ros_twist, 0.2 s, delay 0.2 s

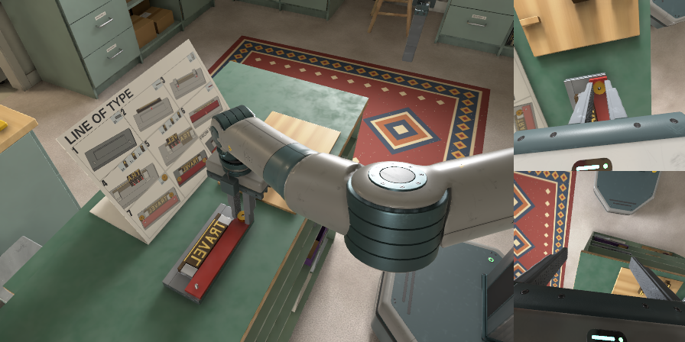R 425 -174 1095, 0 0 -100, 0 100 0, 128. L 684 336 895, 0 0 -100, -99 15 0, 23. Camera 450 789 1604, 27 -62 -74, -93 -37 -3

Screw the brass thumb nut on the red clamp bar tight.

right_twist: {linear: {x: 0.000, y: 0.000, z: 0.000}, angular: {x: 0.00, y: 0.00, z: 0.00}}
right_gripper: {position: 0.128}
left_twist: {linear: {x: 0.000, y: 0.000, z: 0.000}, angular: {x: 0.00, y: 0.00, z: -2.10}}
left_gripper: {position: 0.000}
